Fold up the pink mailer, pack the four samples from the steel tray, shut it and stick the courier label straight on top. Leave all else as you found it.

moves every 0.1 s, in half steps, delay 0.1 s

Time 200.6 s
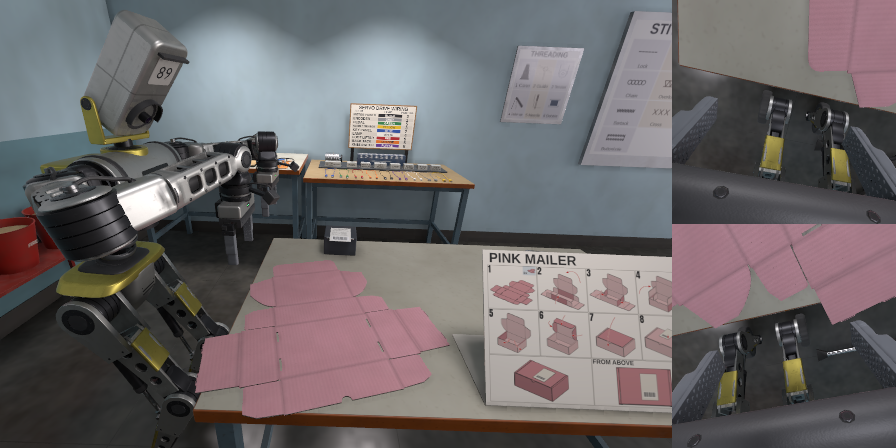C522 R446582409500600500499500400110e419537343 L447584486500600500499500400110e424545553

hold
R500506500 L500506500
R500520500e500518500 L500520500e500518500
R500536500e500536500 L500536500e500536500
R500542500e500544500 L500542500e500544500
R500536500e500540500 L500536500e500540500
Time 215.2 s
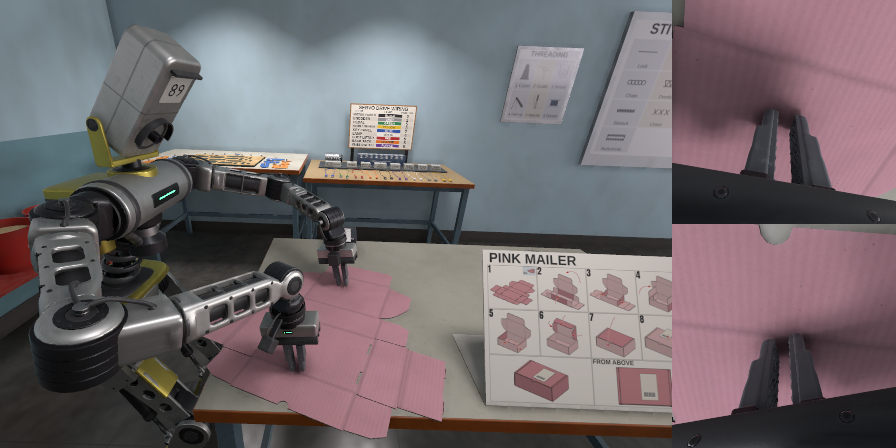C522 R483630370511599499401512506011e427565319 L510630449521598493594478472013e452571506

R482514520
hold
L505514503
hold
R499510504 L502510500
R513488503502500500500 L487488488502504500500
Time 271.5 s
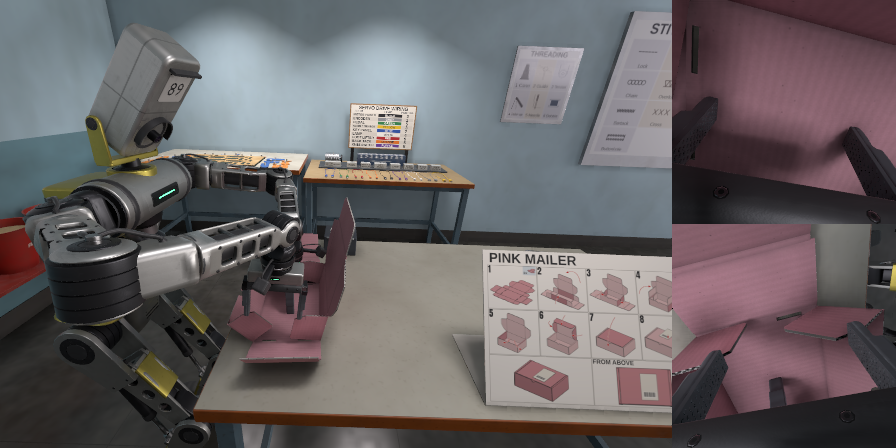C522 R469610387490599506401491494105e433547325 L472631430501600500506500400110e455563498

R533512501499502486500
R529516500500500490480
R518524500501500494500
R510528500
R504528499500500502470
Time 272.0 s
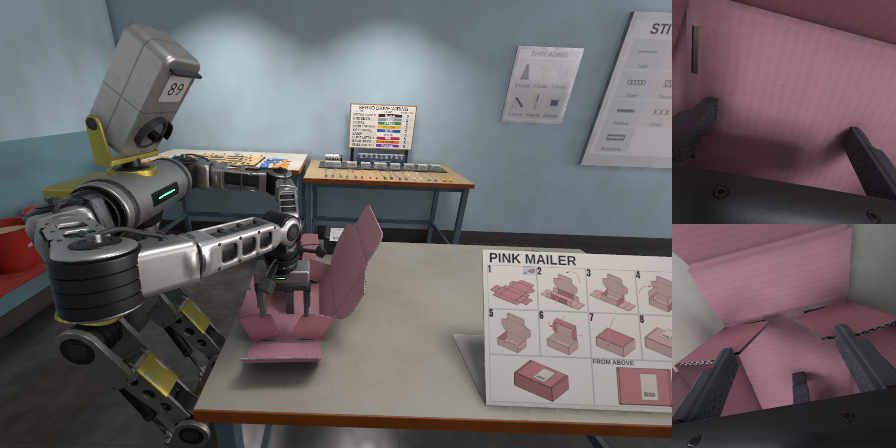C522 R474610388501600507400502495085e434547325 L472631430501600500506500400110e455563498

hold
hold
hold
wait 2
L500486502
L503432505
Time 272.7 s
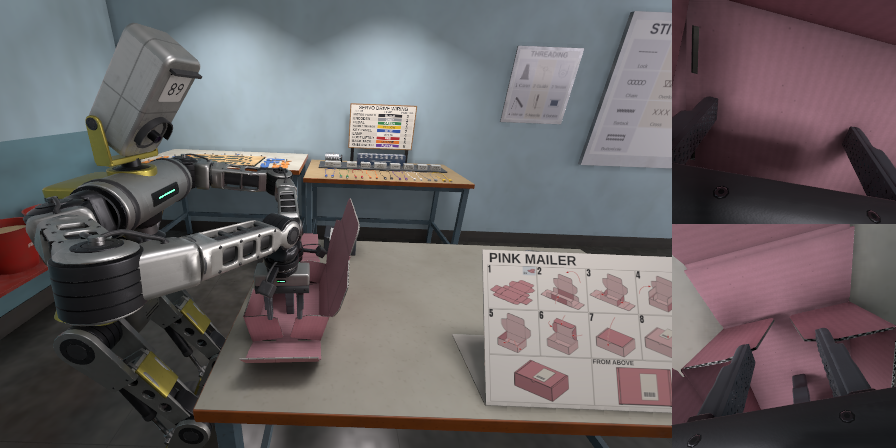C522 R474611388501600507400501495054e434548325 L472631430500600500506500400110e455563498

L505388513
L501380526
L500390547
L498402566498500500460
L497422584492500500460
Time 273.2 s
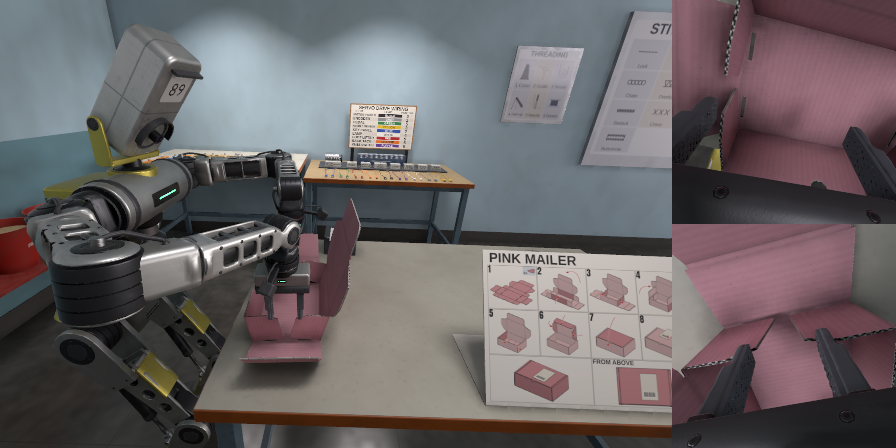C522 R475611388501600507400501494054e434548325 L472603438501600499506499400110e453550506

L498444597484500501460
L497468609476500501460
L496484615471500500465
L494490618469500500500
L496494615471500500500e391522601
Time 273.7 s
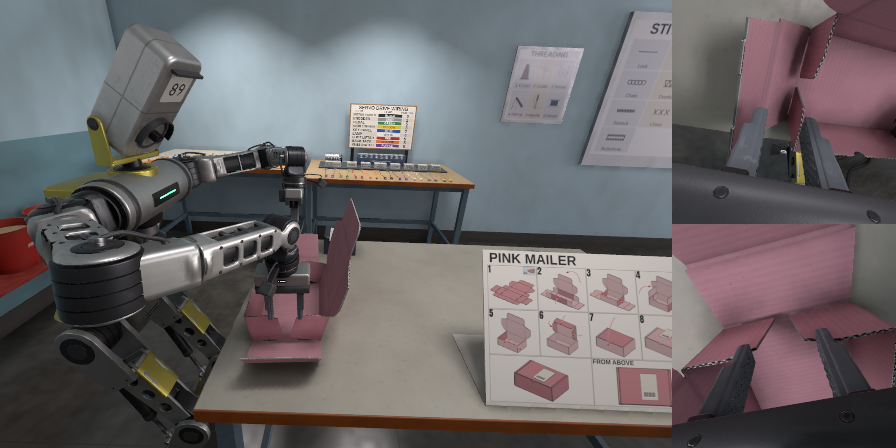C522 R475611388501600507400501494054e434547325 L471591466501598479506479402030e437549536

L496520605474494501500e394522580
L494550589476488503494e404526559
L496580566477486505500e420528539
L499596543477486507500
L500598508477486507500
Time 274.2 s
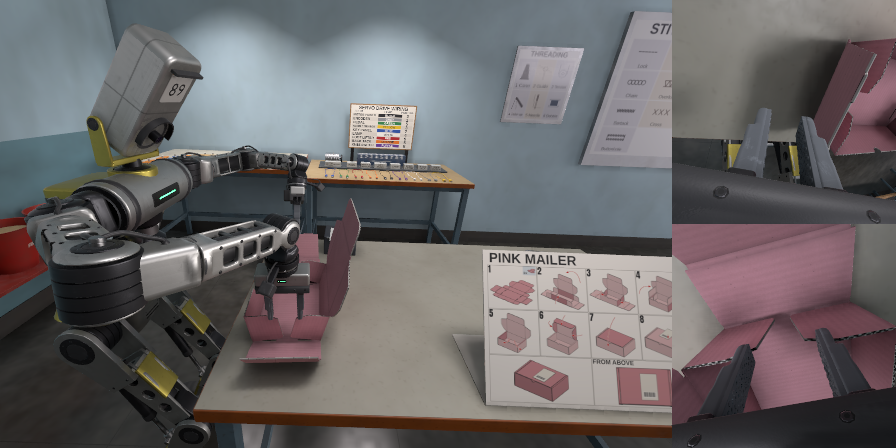C522 R475611388501600507400501494055e434548325 L469602490502590456514456411024e411556556

L501592475479484507500
L503574436479486508500
L506554413479488507500
L503530438487492505500
hold
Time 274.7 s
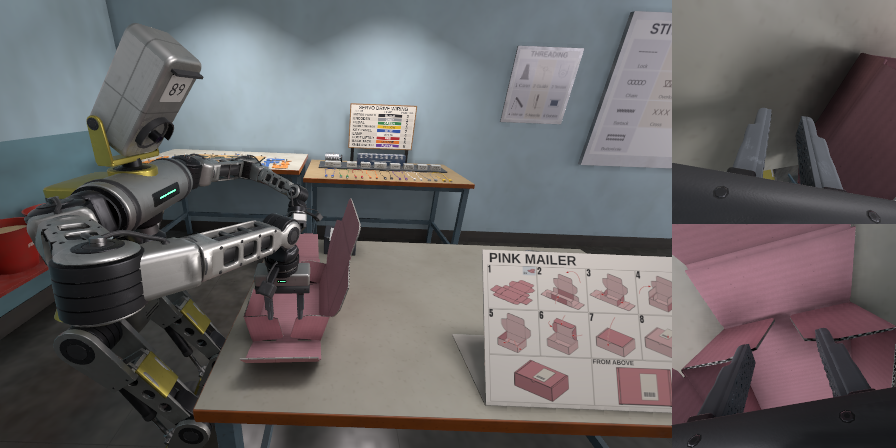C522 R475611388501600507400501494054e434547325 L469622477503579439527441424024e411564555

L502502498
hold
L503500495498500500510
L503490467490496502500
R502516500498500502484 L506480440485492505523
R505520497 L502480442483492508500e517502492
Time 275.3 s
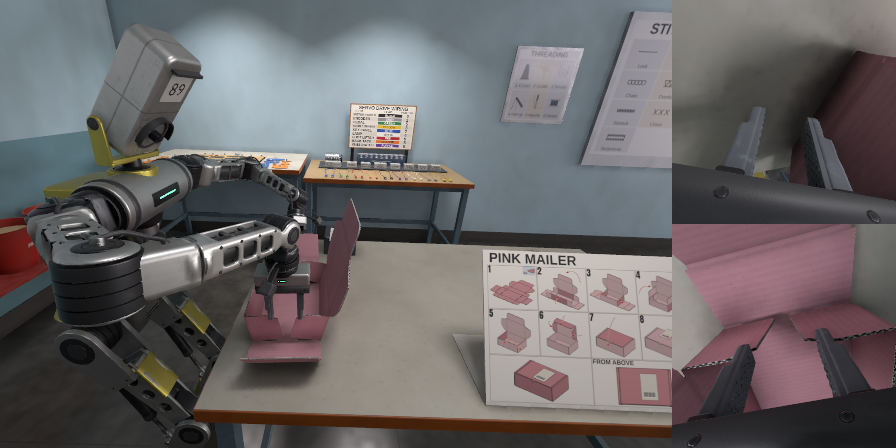C522 R475611388501600507400501494054e434547325 L469621473504577436529438427034e413566554

R507522496 L500482459483492508507
R506526499 L497484466485492505500
R504530501500500500482 L502484463489494504500
R504530501 L519480453498500502500
L535476443507504496500
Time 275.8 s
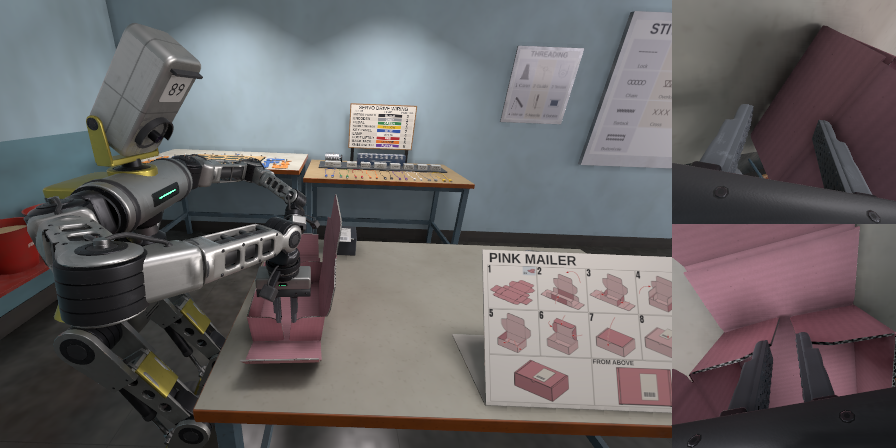C522 R475614387501600507400501494018e434549325 L469616461505567426538431439054e416567552

L527482445515508493500
L510488451521510492503
L499496449527514490500
L498502451532518489507e561470448
L497506466536520488500
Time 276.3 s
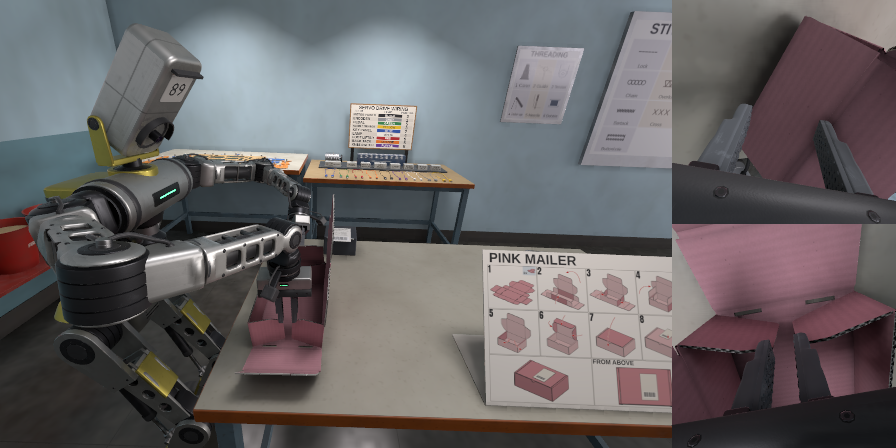C522 R476614388501600507400502494019e434549325 L474611448504577437529438427055e431564542

R498512500500500502500 L495508478538522488500
L494516489540522485500
L495524495539520481492
L498530500536512478500
L501536506534502478488
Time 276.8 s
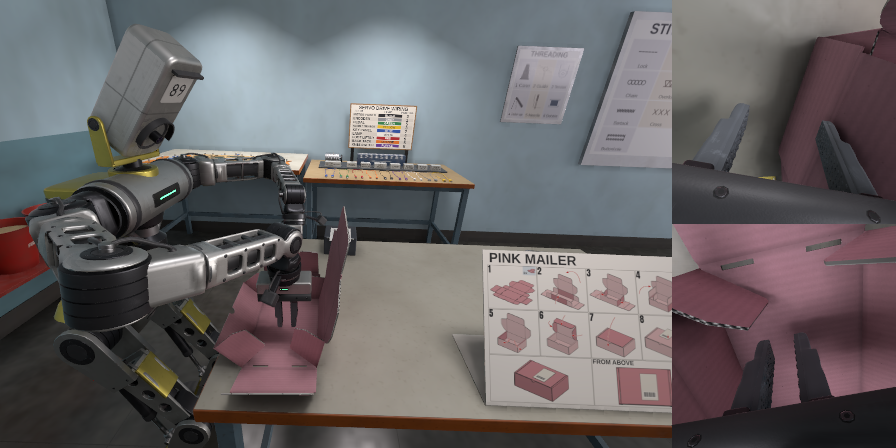C522 R475616387500600507400500495019e434550326 L473614443506594466506466406054e443556528

L504530509532496477500
L505530513530494475486
L505530515527494474500
L506526517523494473490
L503522516515496472500
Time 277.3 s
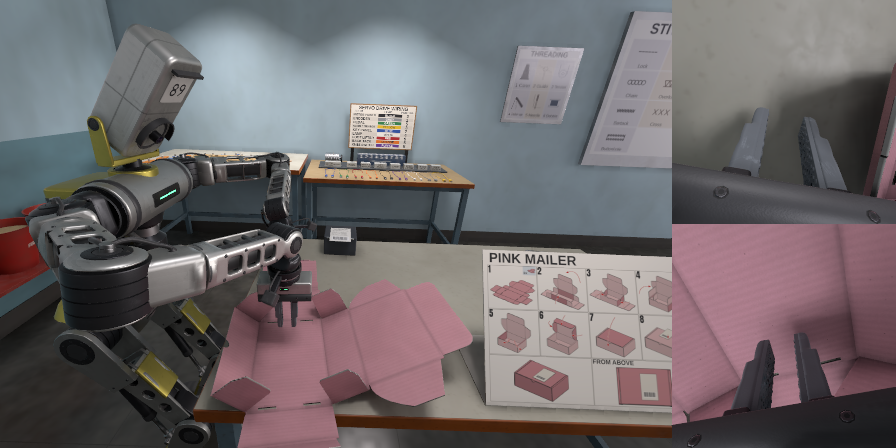C522 R475616387500600507400500495019e434550326 L474623445528596495504494400028e449554518

L503520514507498474495
L502520510502500481500
L502520508501500487500
L501520504
L500518502500500498487
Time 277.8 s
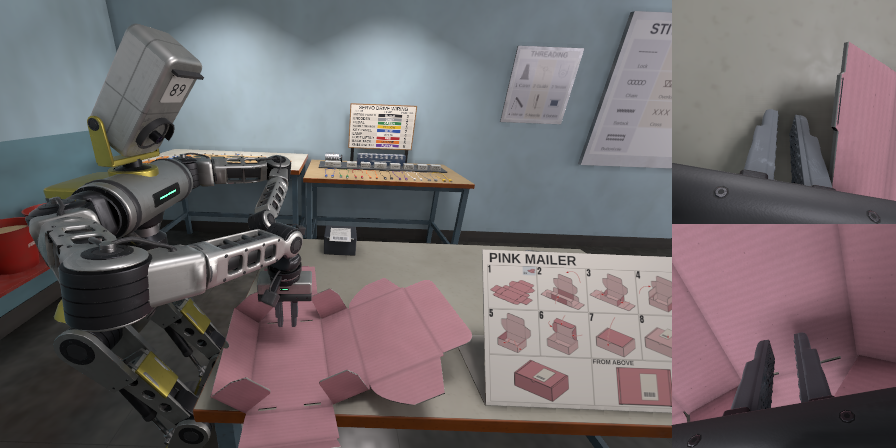C522 R476616387500600507400501495019e434550326 L475628449546588503506500400013e450557516

L501510504
L500504508
L500510508
L499516506
L499522506
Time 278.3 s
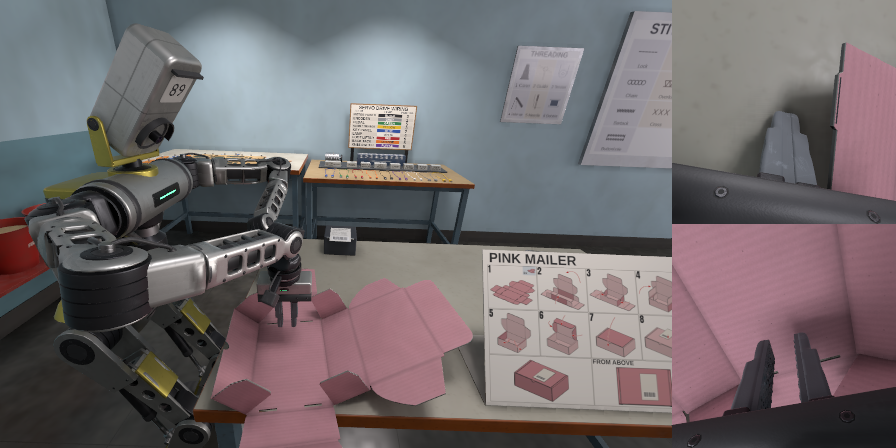C522 R475616387500600507400501495019e434550326 L475630449548588502505499400000e450558516

L499526504501500504510
L499528504501500504507
L500528510
hold
L499528506503500503506
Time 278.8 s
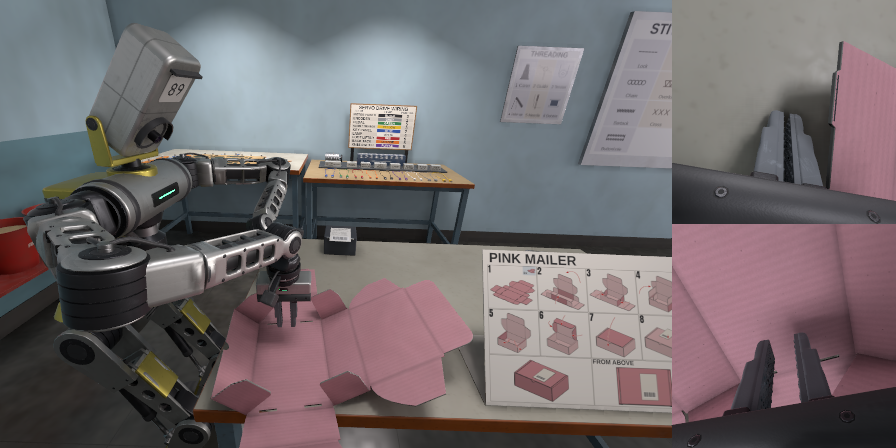C522 R475616387500600507400501495019e434550326 L475630449549587501505498400004e450558516

L499528504
L500526508503498505500
L500512508
L500498508
L500494508
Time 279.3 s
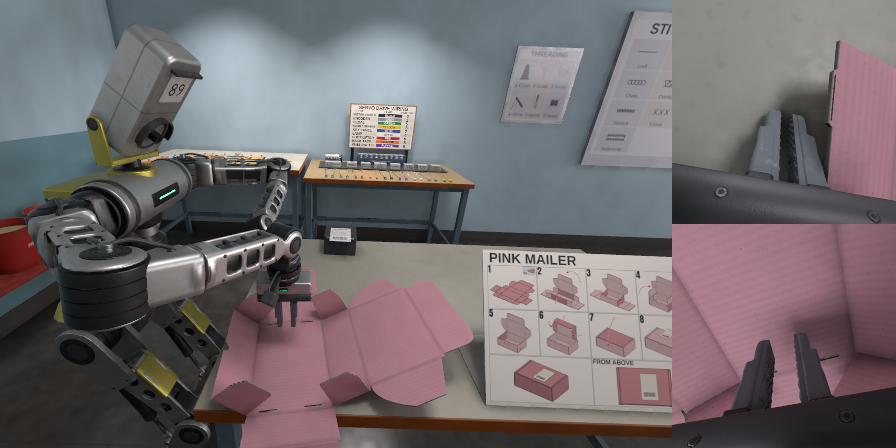C522 R475616387500600507400501495019e434550326 L475630448548588502505499400008e450558516

L500494502e500490502
Le502492498
hold
hold
hold
R498500500
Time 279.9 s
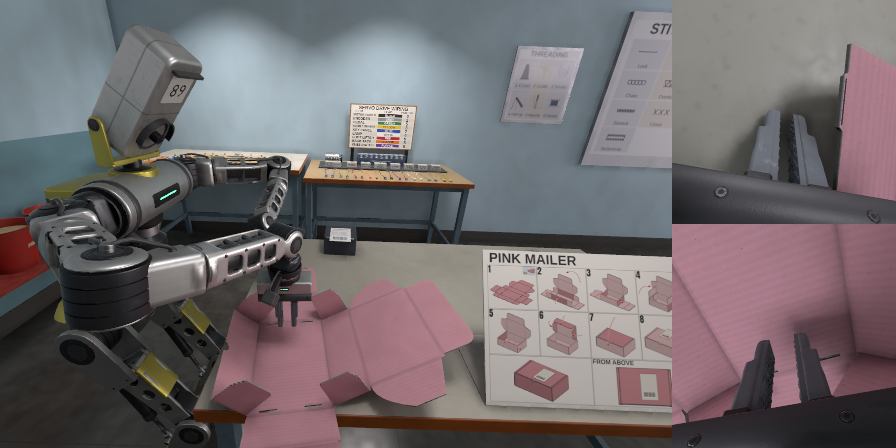C522 R476616387500600507400501495019e434550326 L475629449547588502505500400009e450557516

R496498501
hold
hold
hold
R504506491498464498540
R506510480498430498540e497500497
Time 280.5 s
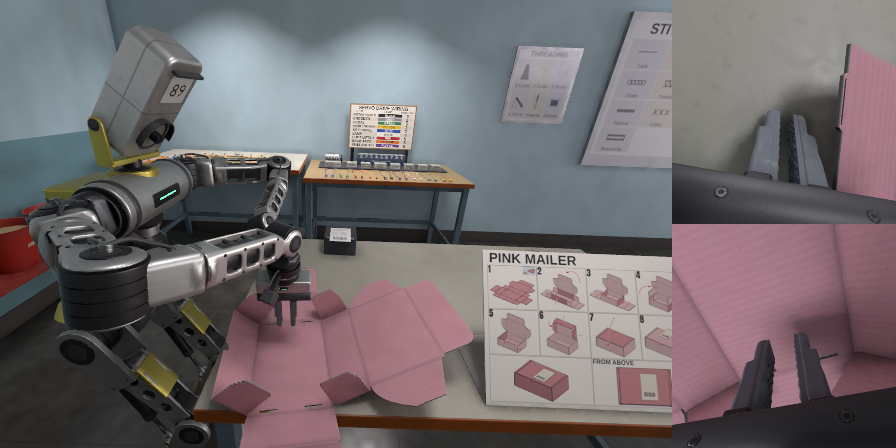C522 R475616388500600507400501495019e434549325 L475630449547588502505500400009e450557516

R507510476498418498540
R507508476497416497540
R507510476497414497540
R507510476497416497518
R507510476497416497500
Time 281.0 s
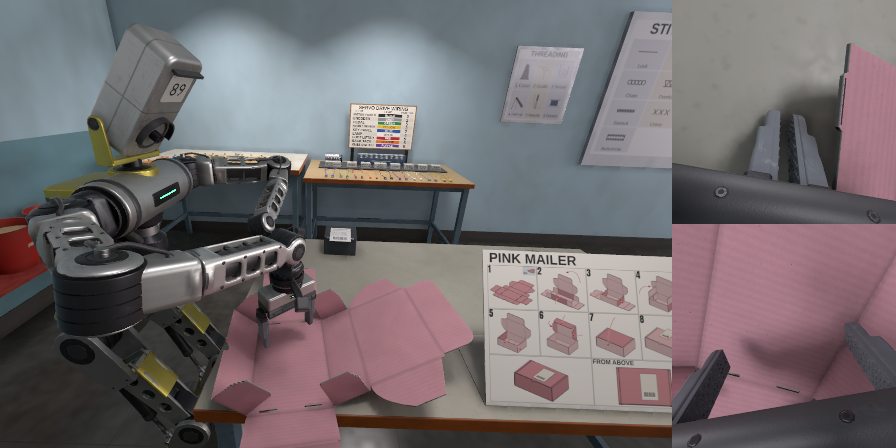C522 R477618382499600504430502429101e433551324 L475630449547588502505500400009e450557516

R507510476497416497500e495500495
R507512476495416497500e495498495
R507518476495420497500e495502495 L500494502
R506536478498442498500 L498466509
R505548483500468500500 L495436515498500502531
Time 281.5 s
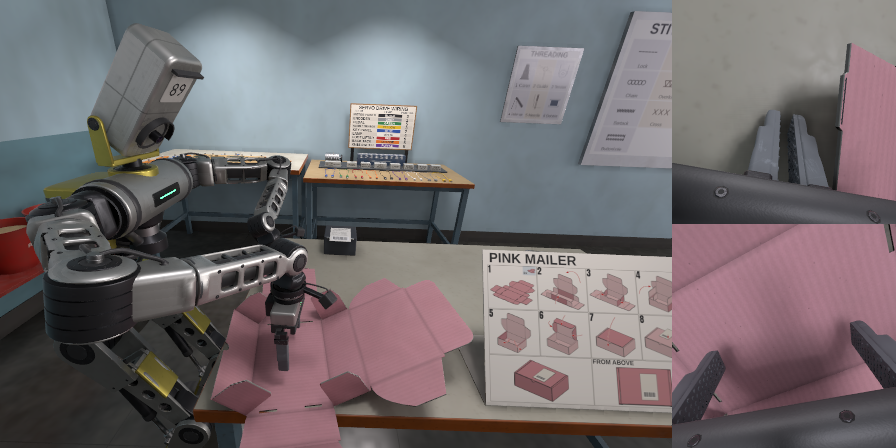C522 R479622375500600500500500400110e432552323 L475629449547588502505500400009e450556516

R502542489500488500500 L492426512495498513500
R499528496 L490430502490496529500
R500520500 L488434490486496540500
R500518500 L484436483483496545500
R500520500 L483440479483494545500
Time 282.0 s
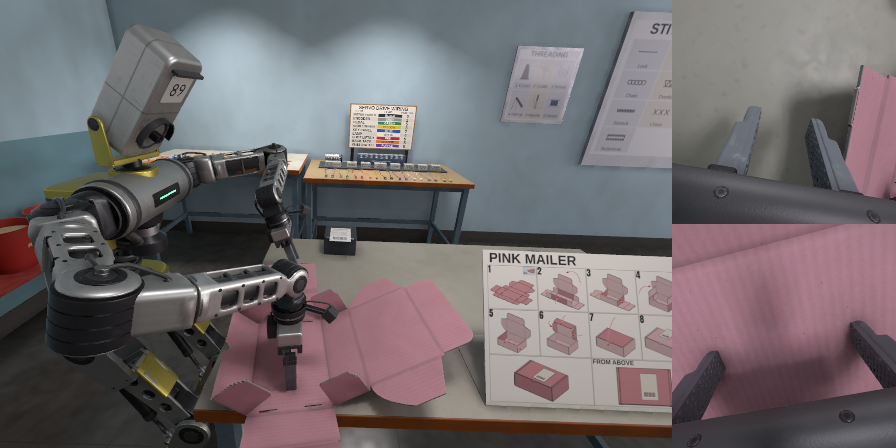C522 R479631373500600500514500401110e432555322 L472611451530595497508494401040e446547523

R500524500 L486444481484494542500
L491466488489498527500
hold
L502502500
hold
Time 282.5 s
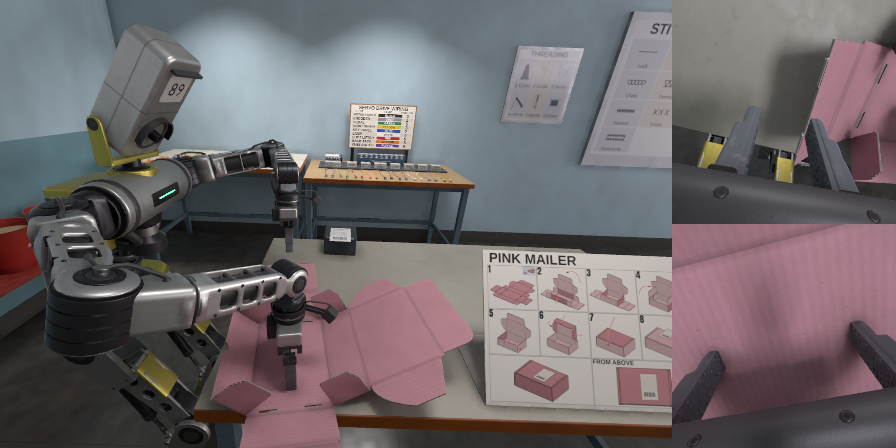C522 R479631373501600500514500401110e432556322 L469599447503599486514485402040e446545523

hold
L502502500500500502500
L504504489488500501506
L507510474467500497500
L509514463452500494500
L508514461447500493500
L508518461454500493500e473542538
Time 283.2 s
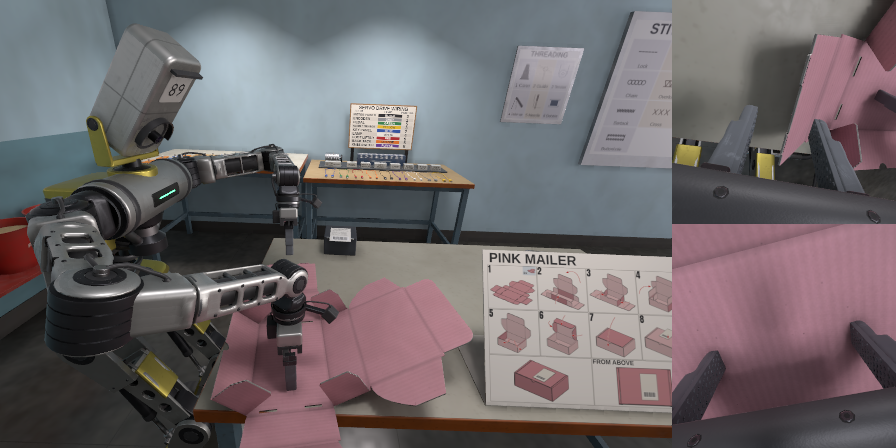C522 R479631373501600500514500401110e432556322 L469601442505594465513465407046e443551529

L507526464468500494500e488536513
L507536466483500497500e502528498
L507544466e514526479
L507536474500500500464e515518476
L503516487
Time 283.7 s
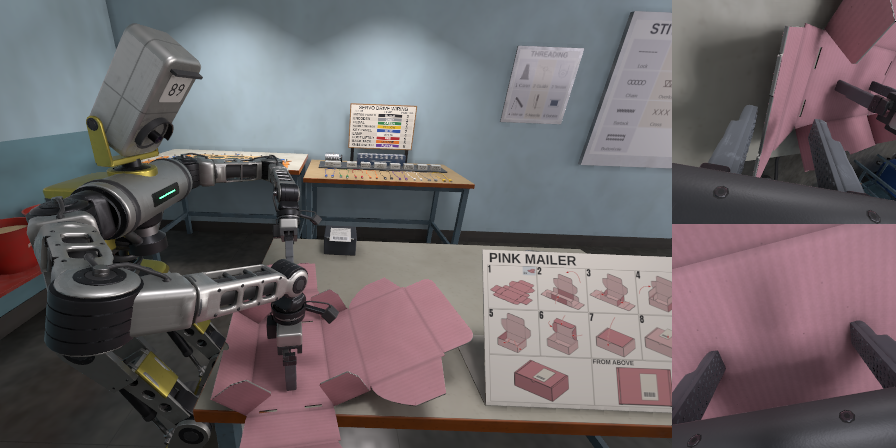C522 R479631373501600500514500401110e432556322 L471609433508582443512442419046e441561531

hold
L504502499
L504502499500500500490
hold
hold
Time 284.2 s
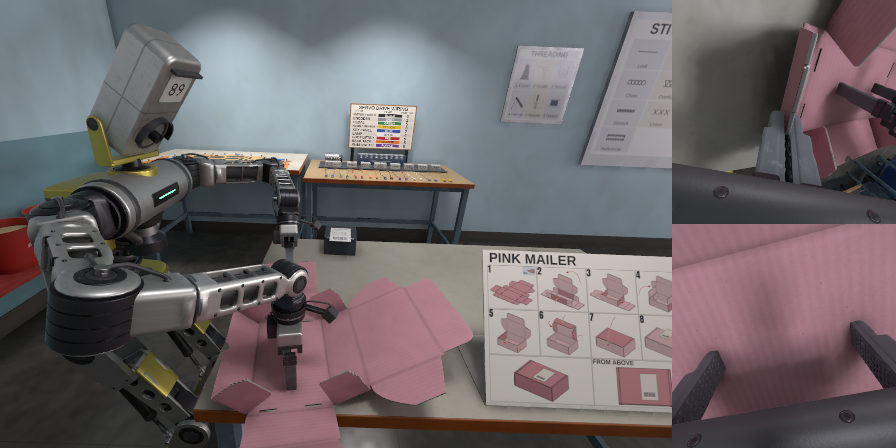C522 R479631373501600500514500401110e432556322 L471611431509582443511442419002e442561530

hold
hold
hold
L503502497515500503500
L503506493538500506500
L504508489555500509500
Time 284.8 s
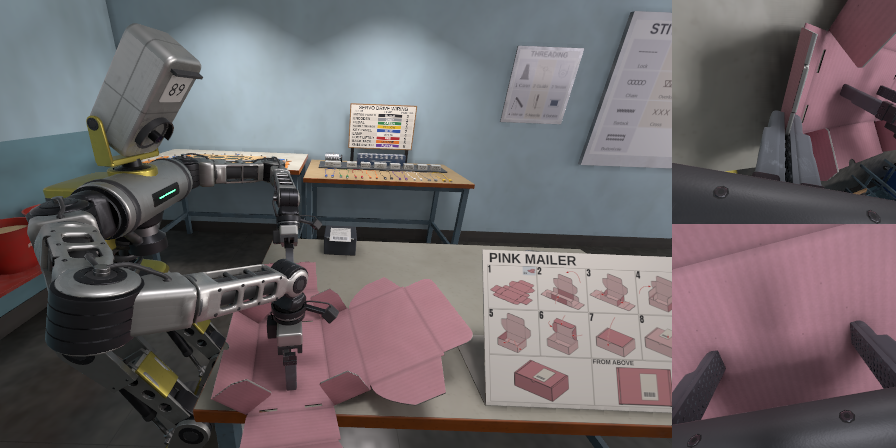C522 R479631373501600500514500401110e432556322 L471611431508586449512449415002e443561528

L505512485561500509500
L505516483563500509500
L506520480563500509500
R500524498 L506524480561500509500
L506524480555500507500
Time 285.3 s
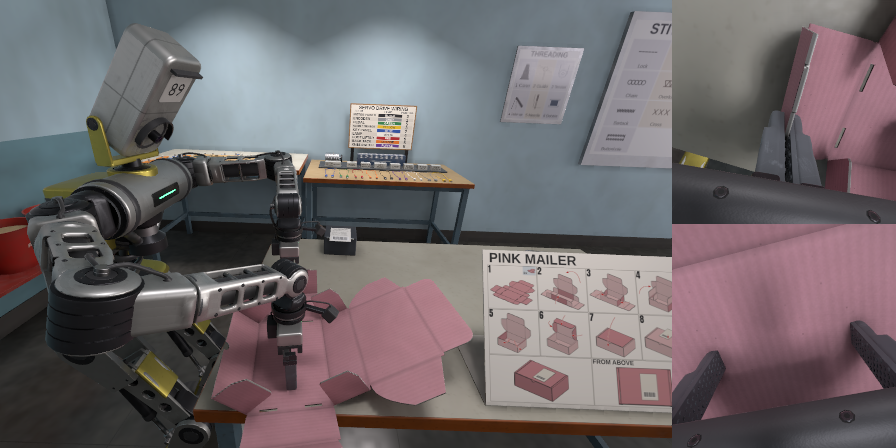C522 R479631373501600500514500401110e432556323 L472614427499600506514506401002e455550497

L504510489523500503500
L503488503476500495500
L502472512443500492500
L502466510435500491500e487502640
L501474506452500494500
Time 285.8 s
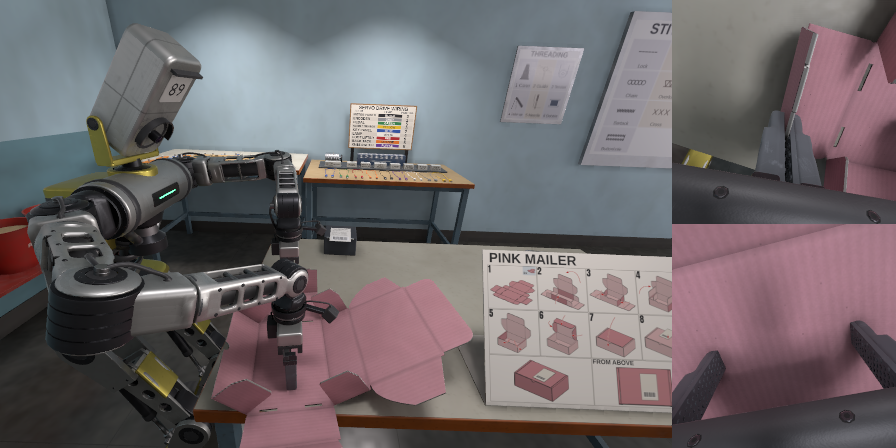C522 R479631373501600500514500401110e432556323 L472612427501600497514497401002e455549494

L502488502477500497500
hold
hold
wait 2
L504504499
L504506499
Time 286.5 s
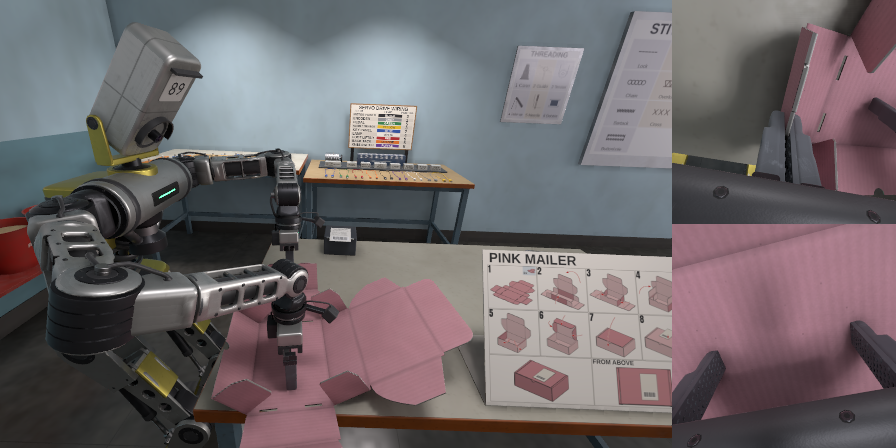C522 R479631373501600500514500401110e432555323 L472609427503598480514480403002e453550507

hold
hold
hold
R500494500
R500460502 L504502501
R501424504 L503500516
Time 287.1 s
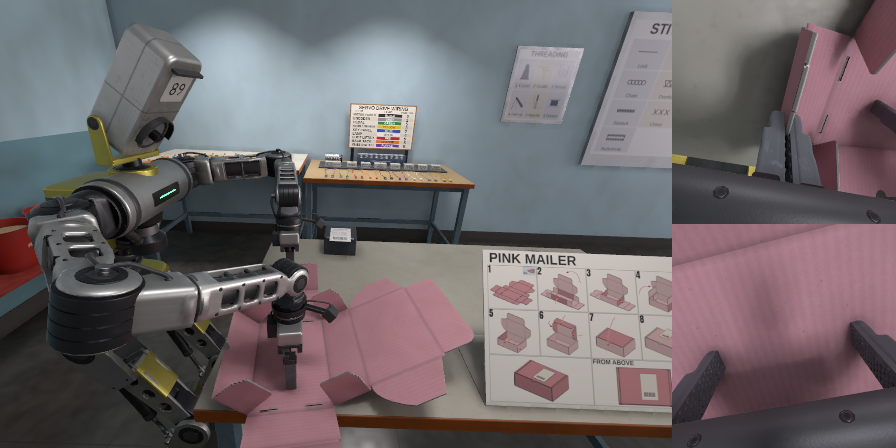C522 R479629373500600500514500401110e432555323 L472610427503598481514481403002e453550507

R498406502500502500500 L503500534500502500500
R506394507500512500500 L506502550500504500500
R513390514500526502500 L507502560500504502500
R524426526500546502500e520464526 L506500566502504502500
R534472534502562502500e533480538 L507500570502504500500
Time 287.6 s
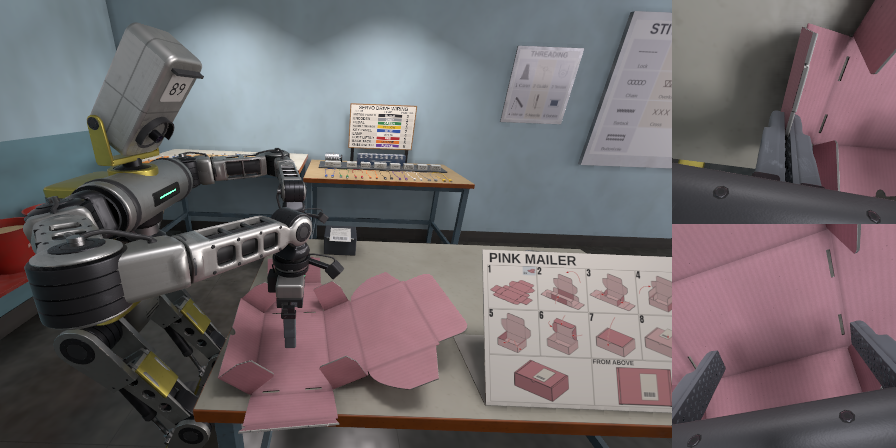C522 R481603375500600500500500400110e431546322 L474609439502598480511480403002e450551516

R537496537503570503500e535494540 L510502574502504500500
R537498539503570503500e533494540 L508502576500506500500
R537498539502570502500 L508502578500506500500
R537498539502572502500 L508502578500506500500
R537498537502572502500 L508502574502506502500
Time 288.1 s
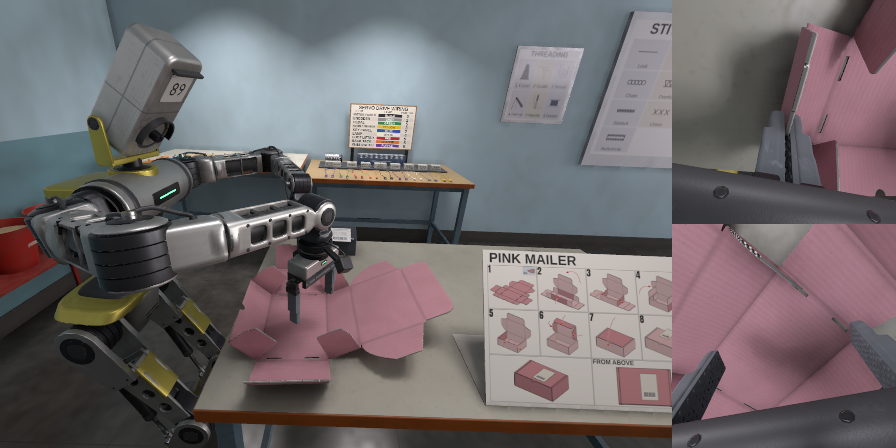C522 R491601386499600503439501421110e439542333 L476609459502598480505480402002e441551532

R537498537502570502500 L509502570502504502500
R537496537502570502500 L508500566502504500500
R537496537502572502500 L507500562500504500500
R538496537502572502500 L507500552500502500500e476496521
R536498535502566502500 L505502542502502500500
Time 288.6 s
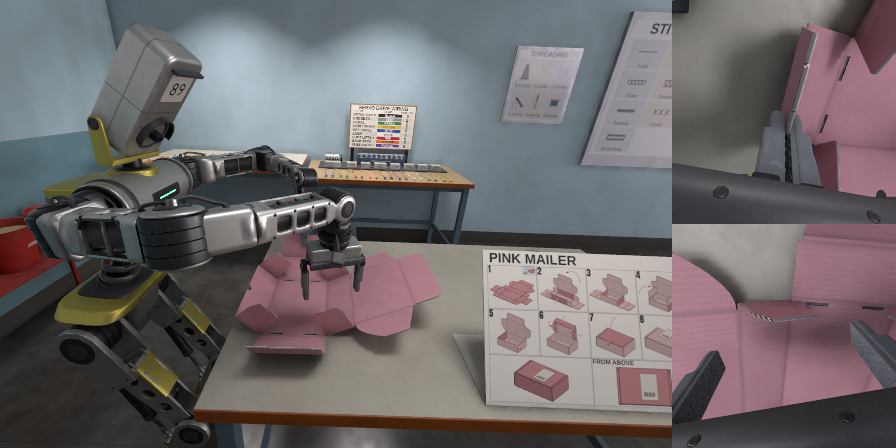C522 R501600396499600506403500477110e446542345 L478609477500598480500480402002e432553542

R521500522502540500500 L503502524
L502502508
L500500502
R500500500500500500500 L500500500500500500500
hold
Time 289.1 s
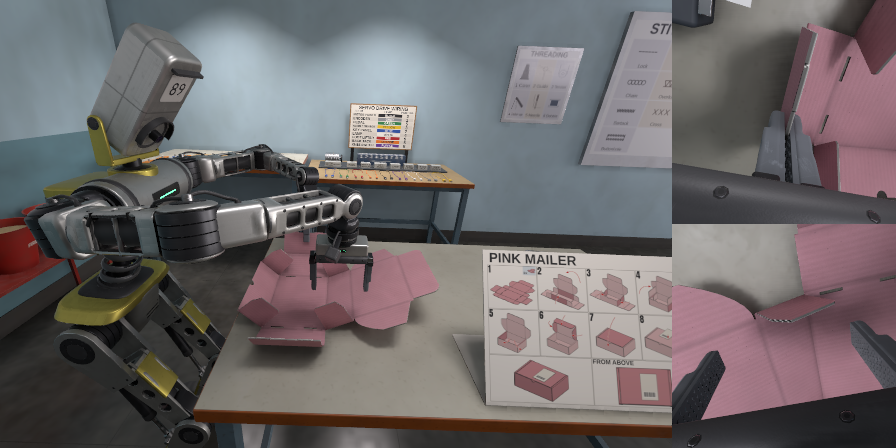C522 R505599400500600507400500501110e449542351 L478610481500598481499481402002e429552545

R500500500 L500500500500500500530
hold
hold
hold
hold
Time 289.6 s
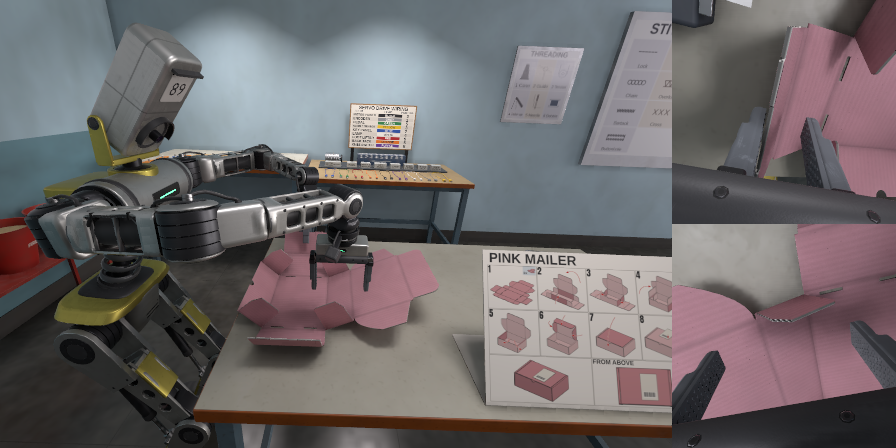C522 R505599400500600507400500501110e449542351 L478610481500598481499481402032e429552545

hold
L500492500
L501450506
L499412506502500500500
L500426469510500500500
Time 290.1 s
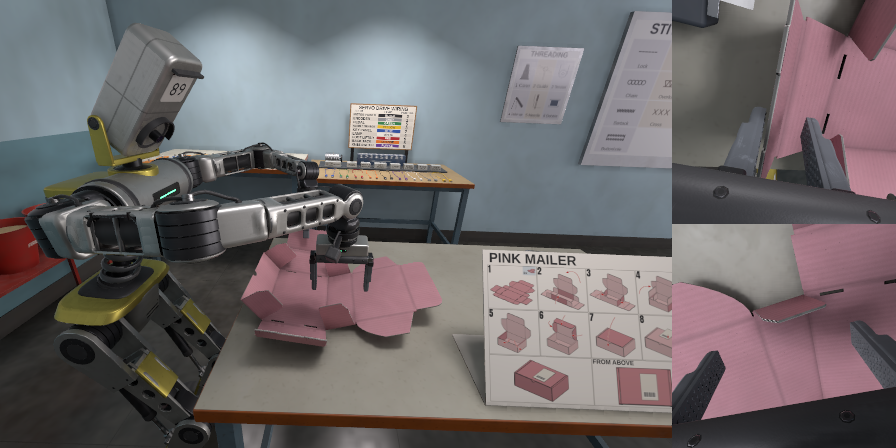C522 R505599400500600507400500501110e449542351 L478602482500598481499481402032e428551545

L498464423521500502540e564462433
L499496392527500500540e580464405
L500512384524500499540
L497530382515500501540
R500502500 L498550386504500501533
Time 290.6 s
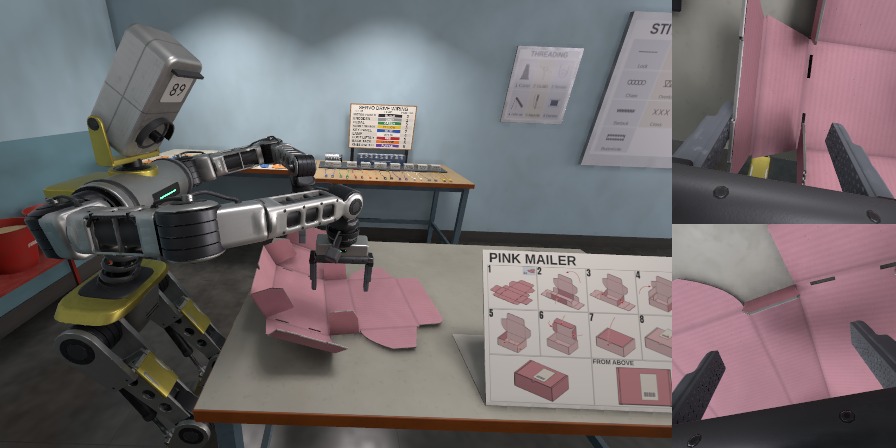C522 R505599400500600507400500501110e449542351 L478597459500600500499500400092e443542526

R496512499 L500576412
R489524498498500500500 L500596443498500498500
R485528499 L499612467
R486528501498500498500e499502494 L501616484e508554480
R490528500498500498500 L501588494e503538487
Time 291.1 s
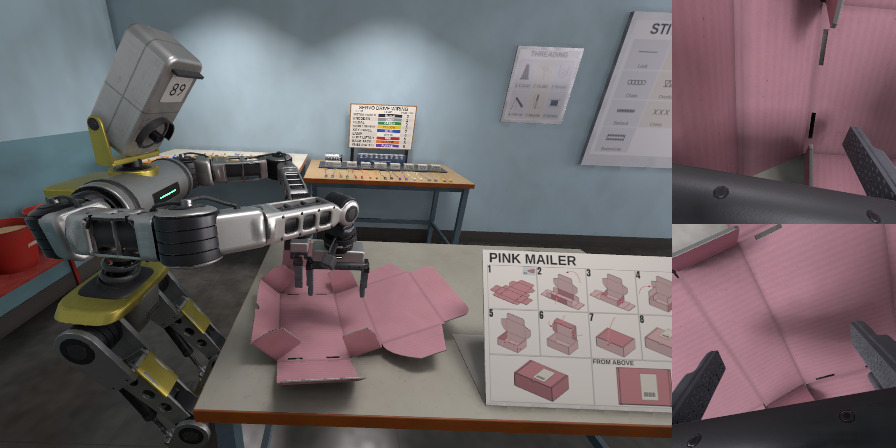C522 R503604399500600506400500501110e448544349 L478621441500600500499500400110e453552508

R491528498498500500500 L500550498
R489530496498500500500 L500528500
R489530498498498500500 L500524502
R496530499498498500500 L498526502
R502528500 L498526502
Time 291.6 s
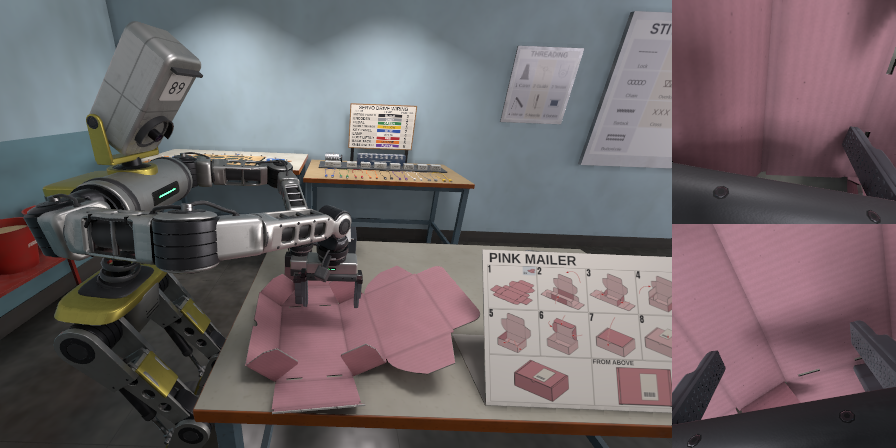C522 R500612399501600503400501500110e448545348 L478631440500600498499498400110e453558506

R502518500 L498526502
R502508500
hold
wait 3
R504502499
R506502499
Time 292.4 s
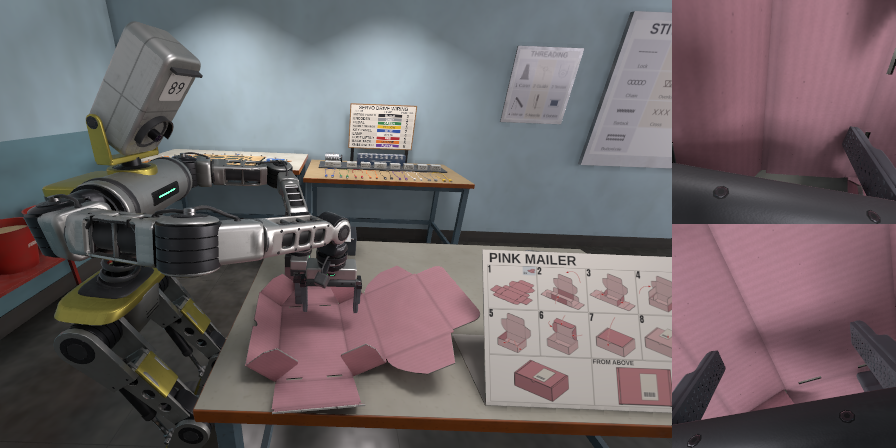C522 R500615399501600503400501500110e449547348 L478631440501600498499498400110e453559507

hold
hold
hold
R502482500 L499504504
R502462500 L500482508
R502450500 L498454519
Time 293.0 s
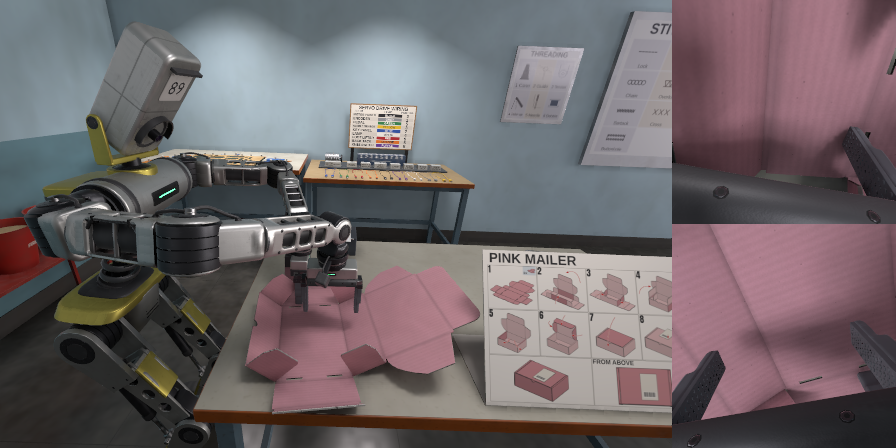C522 R500614399500600503400500500110e449547348 L478631440500600498499498400110e453558507

R500450500 L499434525500498500470
R500452500 L511436522488492501500
R500456500 L523444511475488499500
R500474500 L528448508469486498500
R500492502 L526454507471484498500
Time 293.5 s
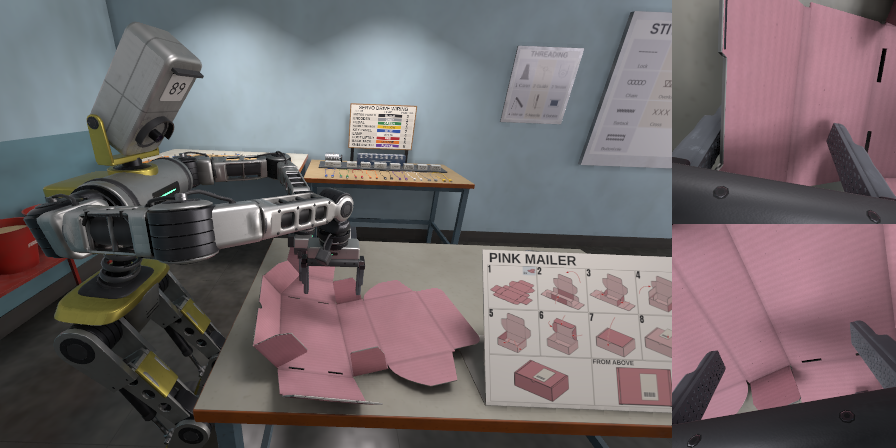C522 R500601399501600503400501500110e447541348 L480617445501599490505490401080e450553516

L515472505482490500500
hold
hold
L502502500500500500465
hold
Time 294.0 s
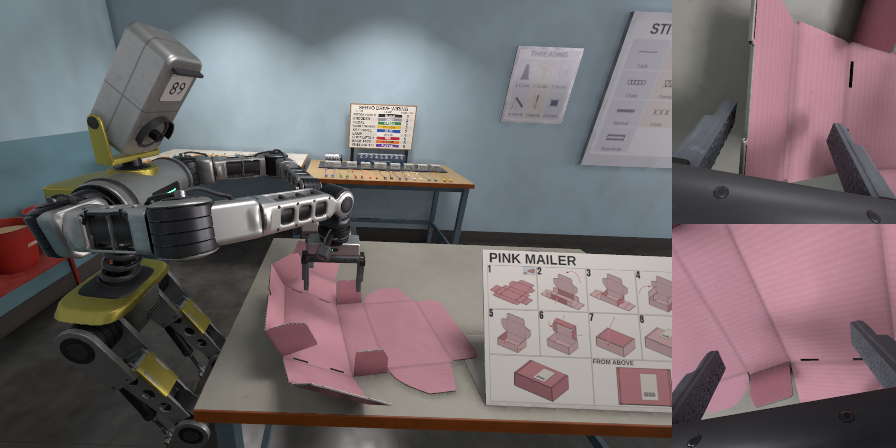C522 R501599399501600503400501500110e447540348 L483610446502597476511476404080e447553522

L500500500
hold
L500500500500500500465
hold
hold
